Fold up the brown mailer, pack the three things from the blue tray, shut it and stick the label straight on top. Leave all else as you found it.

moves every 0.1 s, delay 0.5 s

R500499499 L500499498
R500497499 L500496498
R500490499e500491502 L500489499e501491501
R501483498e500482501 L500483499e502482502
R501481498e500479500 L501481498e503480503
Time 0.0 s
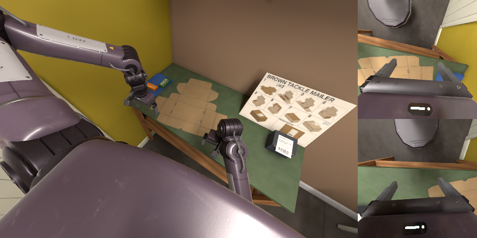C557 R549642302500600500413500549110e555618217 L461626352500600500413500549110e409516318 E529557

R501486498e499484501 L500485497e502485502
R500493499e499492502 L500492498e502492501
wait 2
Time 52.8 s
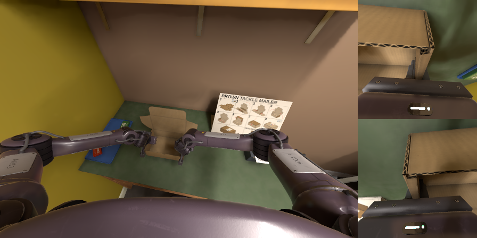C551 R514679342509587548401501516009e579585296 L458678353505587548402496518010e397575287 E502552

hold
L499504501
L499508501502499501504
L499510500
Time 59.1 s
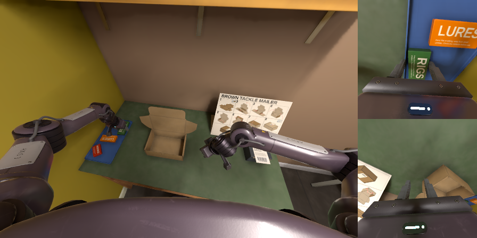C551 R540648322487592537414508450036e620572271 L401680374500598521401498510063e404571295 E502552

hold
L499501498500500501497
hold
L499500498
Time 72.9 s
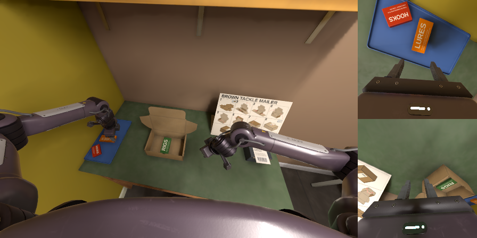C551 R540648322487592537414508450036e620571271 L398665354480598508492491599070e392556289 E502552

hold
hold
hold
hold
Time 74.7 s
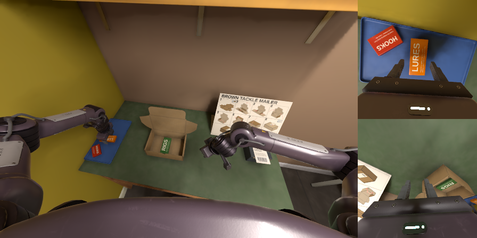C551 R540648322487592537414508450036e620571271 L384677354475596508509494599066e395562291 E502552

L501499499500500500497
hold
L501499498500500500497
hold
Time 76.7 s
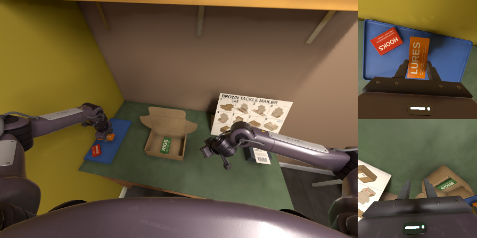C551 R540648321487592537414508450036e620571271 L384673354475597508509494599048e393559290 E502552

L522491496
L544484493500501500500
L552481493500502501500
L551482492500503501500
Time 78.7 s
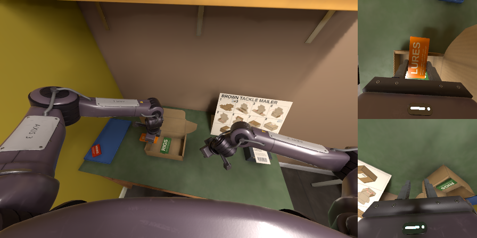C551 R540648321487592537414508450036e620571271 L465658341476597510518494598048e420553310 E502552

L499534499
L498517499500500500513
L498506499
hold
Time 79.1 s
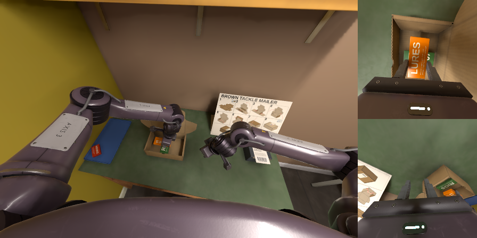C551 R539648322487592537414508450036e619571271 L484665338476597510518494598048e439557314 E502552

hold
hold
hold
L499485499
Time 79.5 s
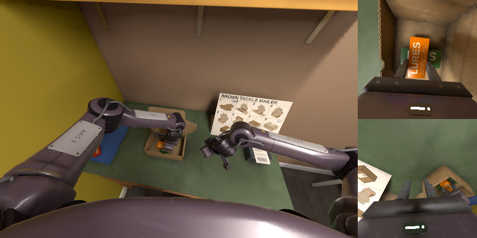C551 R540648321487592537414508450036e619571271 L485677338476597510518494598048e445566312 E502552

L497470499501499499500
L489466499503493498500
L481471499505487496500
L477475499506484495500
L474480499506483495500
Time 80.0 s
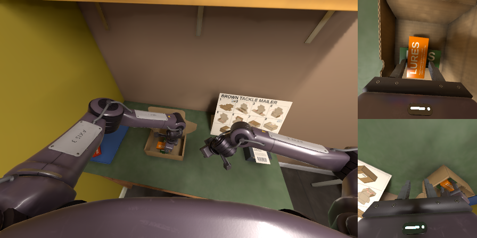C551 R540648322487592537414508450036e619571271 L485677338476597510518495598061e445566312 E502552

L472486500506483495500
L470492501506483495500
L467496501506483496500
L465499501506484496509
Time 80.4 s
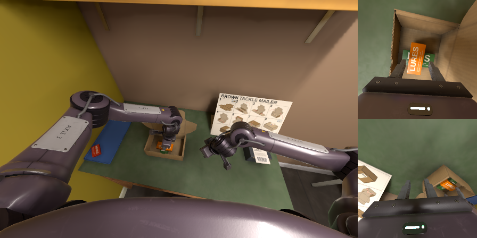C551 R539648321487592537414508450036e619571271 L481664338478597512508490599061e435559313 E502552

L465500501506484495500
L465500500506483495500
L466500500506483495500
L466500501506484495500
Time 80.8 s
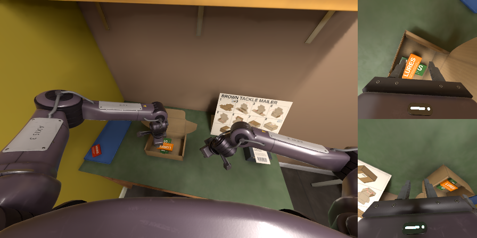C551 R540648322487592537414508450036e620571271 L469658338482597516480481596061e419556309 E502552

L466500501506484495500e475496478
L466500501506483495500
L466499501506483495500
L466500500506484496500
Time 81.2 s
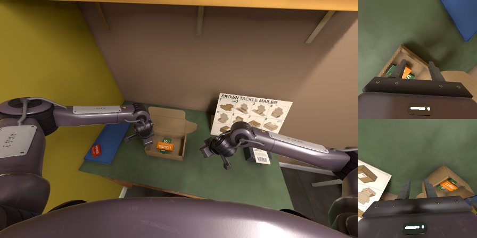C551 R540648322487592537414508450036e620571271 L454658339484597520455475586061e404555300 E502552

L466500500506484496500
L467501499506484495500
L467502497506483495500
L467502496506483495500
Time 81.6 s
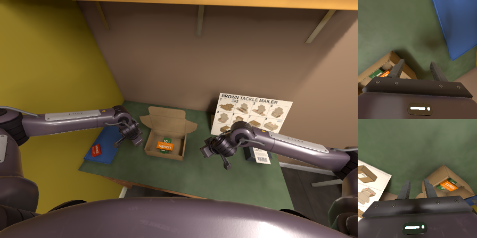C551 R540648322487592537414508450036e620571271 L439658340486596525433472568070e392554290 E502552

L467504495506484495500e490496479
L468505494506484496500
L468505493506483496500
L468506491506483495500
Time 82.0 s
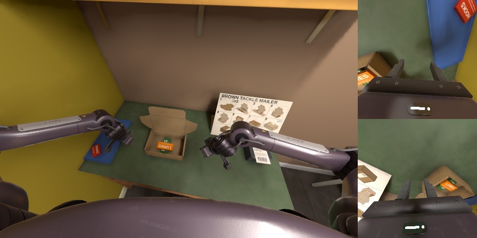C551 R540648322487592537414508450036e620571271 L423658341486594530416473547070e383553278 E502552

L468506491507484495500
L468506492507484496500
L468506492506483496500
L468505492506483495500
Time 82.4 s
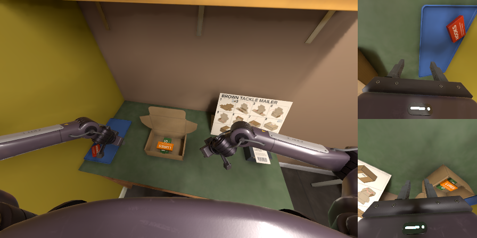C551 R540648322487592537414508450036e620571271 L409660339485592535405476521070e378552268 E502552

L468505492506484495500
L469506491506484495500
L469506491506484495500
L472505492506485496500
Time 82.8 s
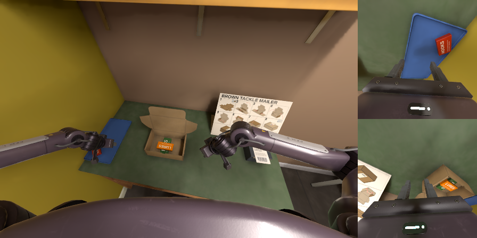C551 R540648322487592537414508450036e620571272 L394664336482590539402483494070e375551259 E502552

L483502495503490498500
L494500498
hold
hold
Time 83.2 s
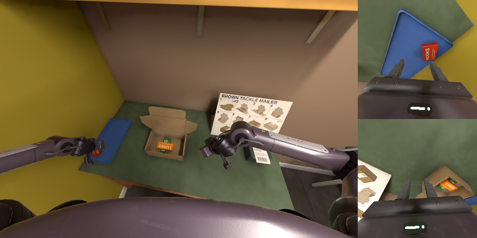C551 R540648322487592537414508450036e620571272 L379667333478588542406492467070e374551253 E502552

L502498499501500500500
hold
L500499498
L500501499500500500497
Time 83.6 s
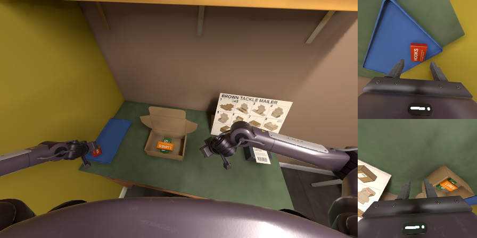C551 R540648322487592537414508450036e620571272 L371668332475587543412498453070e374551252 E502552

L498510502501499501496
L496519504502498501500
L498522503
L500520500501500500497e506511520
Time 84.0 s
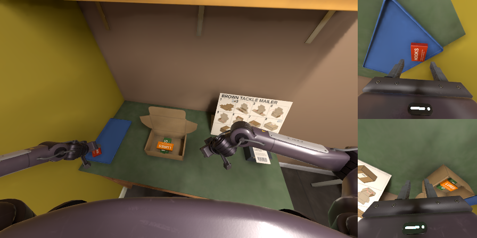C551 R540648322487592537414508450036e620571271 L371668332476587544412499453070e373550252 E502552

L501514498e505508516
L501507499500500501497e503505508
hold
L501499499500500500497
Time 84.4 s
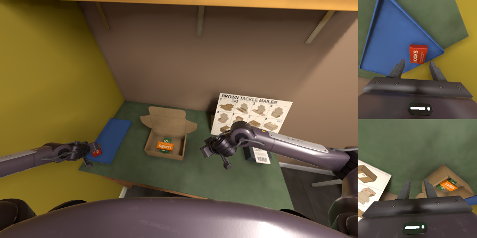C551 R540648322487592537414508450036e620571272 L370673333474586544412498452066e374553256 E502552

hold
L500499499500500500497
hold
L501499499500500500497
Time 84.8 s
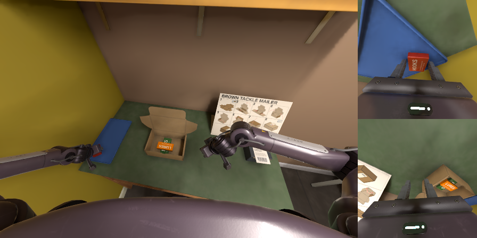C551 R540648322487592537414508450036e620571271 L369680333474586544412498452060e376556260 E502552

hold
L501499499500500500497
hold
hold
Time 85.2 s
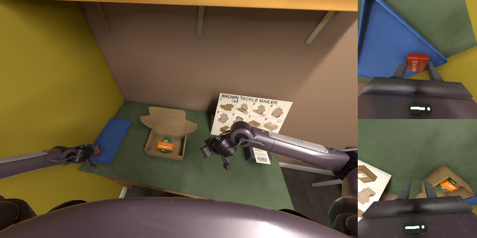C551 R540648322487592537414508450036e620571272 L369680333474586544412498452054e376556261 E502552

hold
L501496499
L501490499
L501480500
L501469499
L501472498
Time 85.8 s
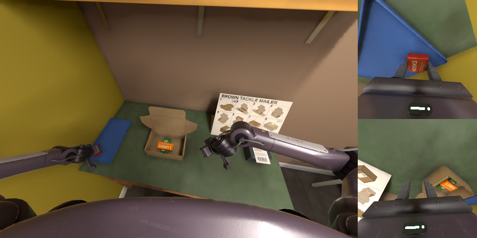C551 R540648322487592537414508450036e620571272 L369680333474586544412498452049e376556261 E502552

L501485499
hold
hold
hold
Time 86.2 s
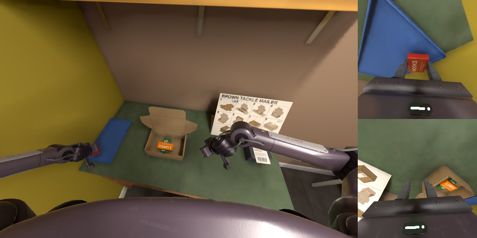C551 R540648322487592537414508450036e620571271 L370674333474586544412498452049e375554258 E502552

hold
L522494503501505500500
L543488506501510500500
L551486508500512501500
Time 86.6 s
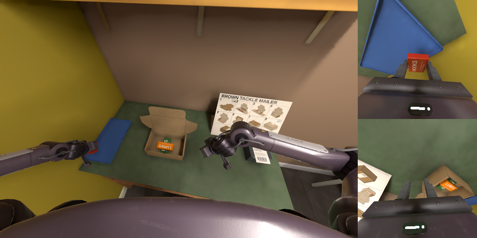C551 R540648322487592537414508450036e620571272 L369669333474586544412498452049e374551253 E502552

L550487508500512501500
L549487509500512500500
L549488508500512500500
L549487508500512500500
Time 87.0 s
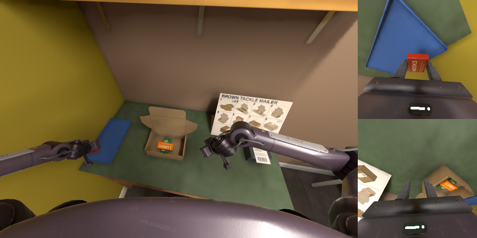C551 R540648322487592537414508450036e620571271 L376668334477586546410499457049e374551253 E502552

L549488507500512500500e505502519
L550489507500511500500
L551491506500511500500
L551496504500512499500
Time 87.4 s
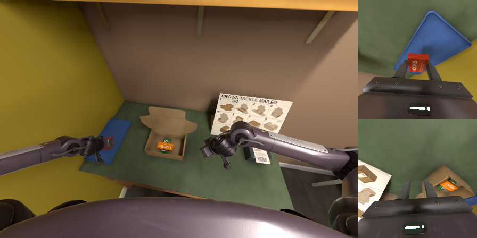C551 R540648322487592537414508450036e620571271 L397662338485586549404498474049e374551255 E502552

L551498503500512499500
L551499501500512500500e515507530
L551498501500512500500
L551499499500509500500
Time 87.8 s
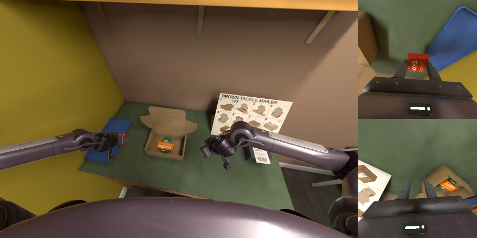C551 R540648322487592537414508450036e620571272 L420657341494586551400498491049e376552262 E502552

L551500496500506500500
L551500493501504500500e525513531
L550501491e529513532
L549504491e533517530
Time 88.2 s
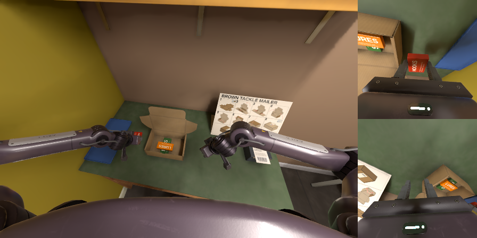C551 R540648322487592537414508450036e620571271 L442657343504586551401498510049e381556273 E502552

L546509492e535521526
L530525494e529521517
L514538496e521518509
L503532498
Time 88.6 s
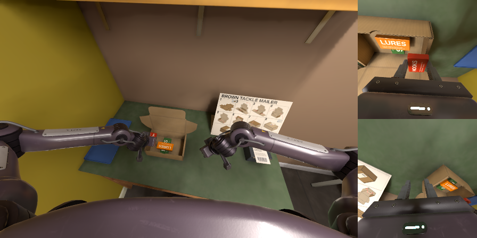C551 R540648322487592537414508450036e620571271 L462657341508586551402498518049e390561286 E502552

L499517498500500499513
L498507498
hold
hold
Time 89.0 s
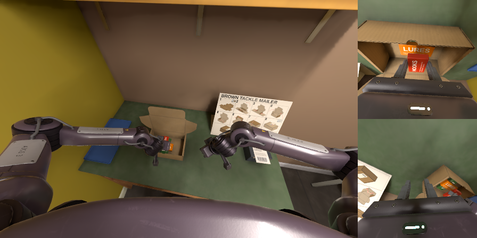C551 R540648322487592537414508450036e619571271 L481665338508586551402498518049e403569296 E502552

hold
hold
hold
hold
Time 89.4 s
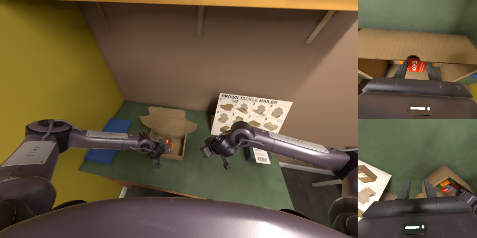C551 R540648322487592537414508450036e620571271 L482672338508585551402499518049e407573297 E502552

hold
hold
L499477499
L498455499e489485498
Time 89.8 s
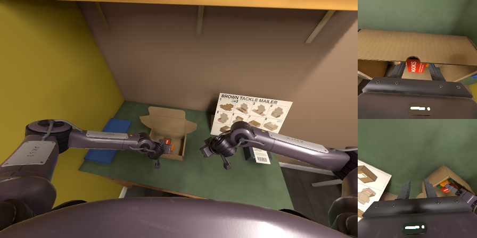C551 R540648322487592537414508450036e620571271 L481673338508585551402499518062e406573297 E502552

L494448501e487481498
L490452502500502501500e486481496
L486465503499509502500
L482478504498515503497
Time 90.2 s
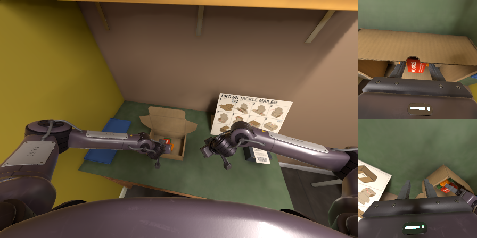C551 R540648322487592537414508450036e620571271 L481672337508586551402499518062e406573297 E502552

L479486504497517504500
L476489505497518504500
L475490505497518503500
L475490505497518503500
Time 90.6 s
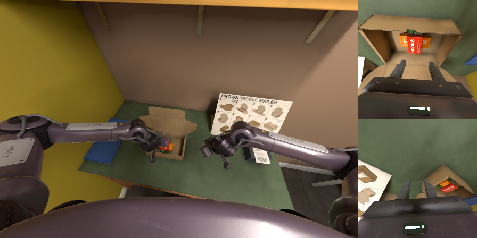C551 R540648322487592537414508450036e620571271 L479651338510586551402498522062e400565295 E502552

L475490505498518503497
R500499500500499500500 L474490505498518504500
R498495507499493499500 L474490505497518504497
R496489515498487498500 L475491505497518503500
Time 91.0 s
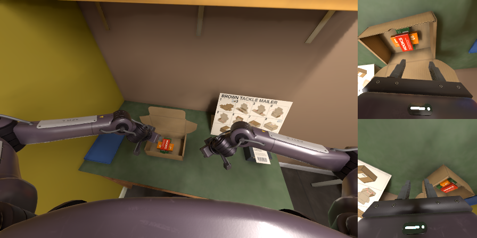C551 R540648322487592537414508450036e620571271 L469645341517589543412494547060e391557288 E502552

R496487518497485498500 L475491506498518503497e497489496
R495487518497484498500 L475490506498518504500
R495487518497484498500 L477490506497518504497
R495487517497485498500 L479491506497518504500
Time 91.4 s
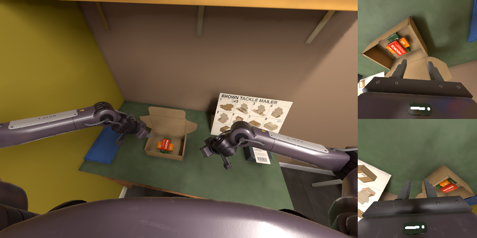C551 R540648322486592536415508448036e620571271 L458640344524591534429492570053e384552280 E502552

R495487517497485498500 L484491509498518504497
R495487518497484498500 L489491512498518504500
R496487518498484498500 L495492516497518504497
R496487517498485498500e485484520 L500492518497518504500
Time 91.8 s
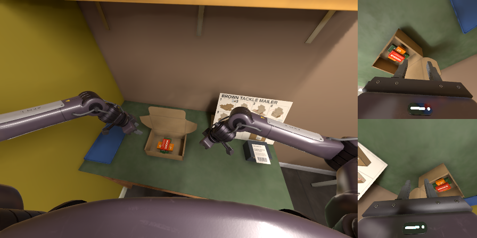C551 R538642331481594528430507429036e617568277 L446636346527594523452492587047e382547277 E502552

R496487517497485498500e483479522 L505492520497517503497
R495487518497485498500e482477521 L508493522498517503500
R495488517497485498500e480477520 L510494523498518504497
R496488515498486498500e479480518 L510494521498516504500
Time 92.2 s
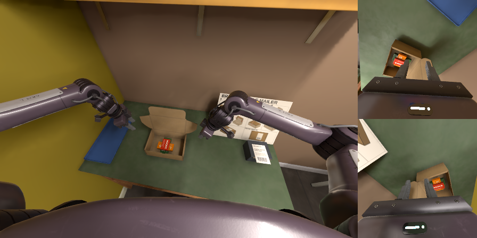C551 R535637339479596519449506414036e612566284 L440633352526596512478494597041e384545281 E502552

R499492508499491499500e486484512 L506495512499510502500
R500496502 L503497503500504501500
hold
R499498497500500500500
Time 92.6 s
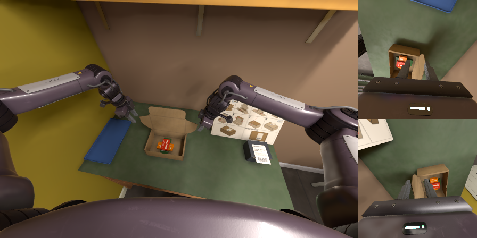C551 R533631347478597509471503404036e606557293 L442630361523597501506498600035e394542293 E502552

hold
hold
hold
hold
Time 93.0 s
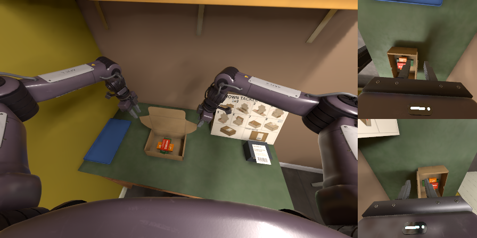C552 R532628350479598505482501402036e600550297 L444628366520598496519500598035e404540300 E502552

R502499498
R502499497
hold
hold
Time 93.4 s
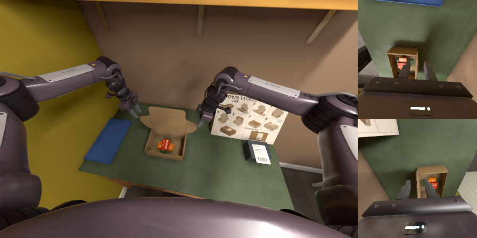C551 R532628351479598505482501402036e600550297 L444628366520598496518500598035e404540301 E502552

hold
R488509503499499500500e483496511 L512509497498500500500
R477518505497499501464e473498515 L523518495497499501465
R482520505 L518521496
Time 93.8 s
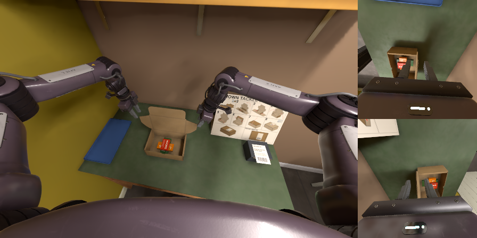C552 R532628350479598505482501402036e601550297 L444628366520598496518500598035e404540301 E502552

R492519501 L509518498
R498512498 L504511497
R500503496501501500500 L502504496500499500500
R500499494501508500500 L500500494501492500500
